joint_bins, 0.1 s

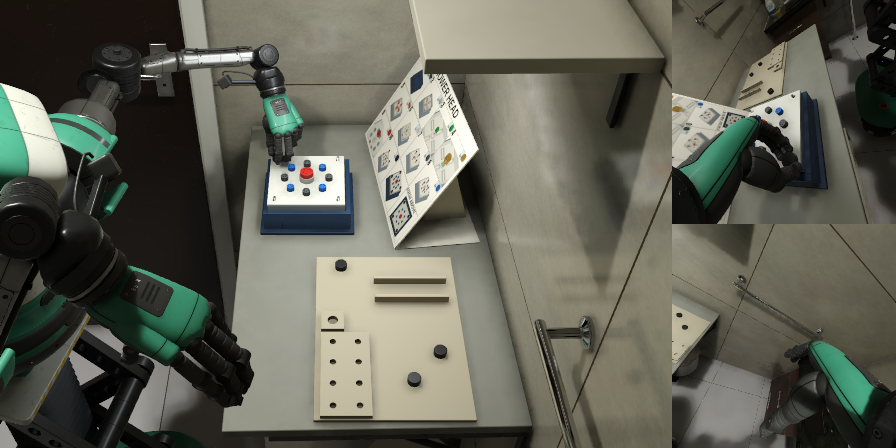R joints 128 50 -62 86 -95 115 -146, 440 -271 547, 0 0 -100, 100 0 0, 96, tips 15 -12 123, 21 106 124, 4 106 125, -13 107 122, -28 104 102. L joints 94 105 -100 70 132 -81 -95, 284 630 92, -1 0 -100, -60 80 0, 16, tips 26 -30 124, 24 -62 126, 5 -59 124, -10 -41 58, -22 -41 52. Torso joints 270. Base. Camera 665 -670 1154, -13 71 -69, 98 19 1

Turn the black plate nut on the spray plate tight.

128 128 128 128 128 128 128 255 128 128 128 128 128 128 128 128 128 128 128 128 128 128 128 127 135 129 138 128 141 145 48 128 129 128 128 126 128 128 126 128 128 128 128 128 128 128 128 128 128 128
